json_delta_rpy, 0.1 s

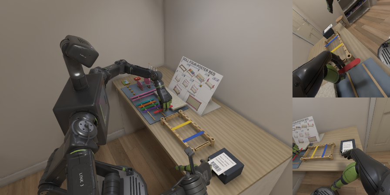R 448 -286 180, -25 71 -66, 97 18 -18, 96, tips 15 -12 123, 21 106 124, 4 106 125, -13 107 122, -28 104 102. L 426 219 81, 0 -1 -100, -38 92 -1, 15, tips 15 -30 125, 24 -61 126, 6 -61 126, -10 -40 63, -21 -40 57. Base. Camera 271 -718 839, 4 82 -57, 99 -10 -7

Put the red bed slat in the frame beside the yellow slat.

{"left": {"position": {"x": 14.0, "y": -14.4, "z": -1.5}, "grip": 0.00}}
